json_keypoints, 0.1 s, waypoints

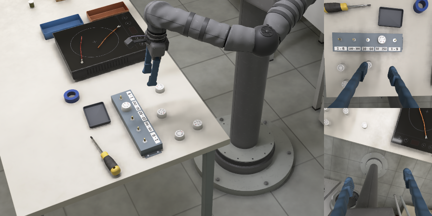R 327 -94 345, 0 0 -100, 11 -99 0, 124. L 622 43 169, 16 -8 -98, -45 -89 1, 52. Camera 1427 1086 1327, -45 -55 -71, -75 66 -4
{"right": {"points": [327.0, -94.1, 465.3, 318.7, -22.5, 345.3, 335.2, -165.6, 345.3]}, "left": {"points": [602.8, 53.0, 287.5, 605.4, 10.4, 169.6, 637.8, 75.2, 169.2]}}

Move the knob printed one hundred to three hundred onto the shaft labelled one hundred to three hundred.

{"right": {"points": [327.0, -94.3, 465.3, 318.6, -22.6, 345.4, 335.1, -165.6, 345.1]}, "left": {"points": [642.6, 9.7, 250.1, 674.8, -23.1, 133.5, 667.0, 48.9, 133.6]}}
